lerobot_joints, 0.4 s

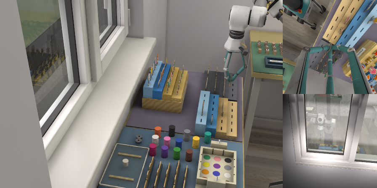R joints 149 35 -91 122 125 -91 82, 517 -49 119, 0 -1 -100, 100 10 0, 0, tips 0 -8 199, 5 3 199, -3 3 199. Torso joints 95. Base. Camera 453 1395 937, 26 -80 -54, -95 -31 0
{"j1.pos": 148.7, "j2.pos": 34.5, "j3.pos": -91.3, "j4.pos": 122.3, "j5.pos": 125.2, "j6.pos": -91.0, "j7.pos": 81.9, "grip.pos": 0, "thumb_x.pos": 0.0, "thumb_y.pos": -7.6, "thumb_z.pos": 198.8, "index_x.pos": 4.9, "index_y.pos": 3.1, "index_z.pos": 198.7, "middle_x.pos": -3.4, "middle_y.pos": 3.5, "middle_z.pos": 198.9, "t1.pos": 95.4, "forward.pos": 0.0, "left.pos": 0.0, "turn_left.pos": 0.0}

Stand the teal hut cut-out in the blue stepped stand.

{"j1.pos": 148.0, "j2.pos": 17.8, "j3.pos": -90.4, "j4.pos": 112.4, "j5.pos": 124.8, "j6.pos": -87.2, "j7.pos": 87.9, "grip.pos": 6, "thumb_x.pos": 0.0, "thumb_y.pos": 5.4, "thumb_z.pos": 193.9, "index_x.pos": -10.2, "index_y.pos": -6.6, "index_z.pos": 191.0, "middle_x.pos": 13.2, "middle_y.pos": -8.0, "middle_z.pos": 190.4, "t1.pos": 94.7, "forward.pos": 0.0, "left.pos": 0.0, "turn_left.pos": 0.0}
